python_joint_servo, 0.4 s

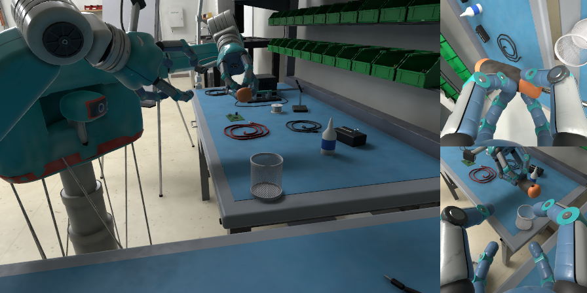R joints 71 31 -22 84 -77 78 -82, 505 -15 329, -3 91 -42, 78 -25 -58, 63, tips 0 -38 123, 38 0 123, 0 38 123, -38 0 123. L joints 71 71 -43 118 -100 61 -132, 516 181 271, 59 -49 -64, -69 9 -71, 12, tips 0 20 121, 4 0 113, 0 -5 113, -23 0 123. Torso joints 448. Camera 874 -383 411, -56 73 -39, 80 59 -4
right.servo_j([1.239, 0.532, -0.384, 1.463, -1.339, 1.353, -1.428])
right.gripper.move(0.063)
right.move_thumb(0.000, -0.038, 0.123)
right.move_index(0.038, 0.000, 0.123)
right.move_middle(0.000, 0.038, 0.123)
right.move_ring(-0.038, 0.000, 0.123)
left.servo_j([1.232, 1.232, -0.756, 2.052, -1.740, 1.058, -2.296])
left.gripper.move(0.012)
left.move_thumb(0.000, 0.020, 0.121)
left.move_index(0.004, 0.000, 0.113)
left.move_middle(0.000, -0.005, 0.113)
left.move_ring(-0.023, 0.000, 0.123)
torso.move(0.448)

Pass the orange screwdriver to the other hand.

right.servo_j([1.286, 0.478, -0.424, 1.366, -1.330, 1.371, -1.419])
right.gripper.move(0.064)
right.move_thumb(0.000, -0.039, 0.123)
right.move_index(0.039, 0.000, 0.123)
right.move_middle(0.000, 0.039, 0.123)
right.move_ring(-0.039, 0.000, 0.123)
left.servo_j([1.276, 1.140, -0.762, 2.070, -1.698, 1.041, -2.466])
left.gripper.move(0.000)
left.move_thumb(0.000, -0.005, 0.106)
left.move_index(-0.014, 0.000, 0.099)
left.move_middle(0.000, 0.014, 0.099)
left.move_ring(0.018, -0.003, 0.089)
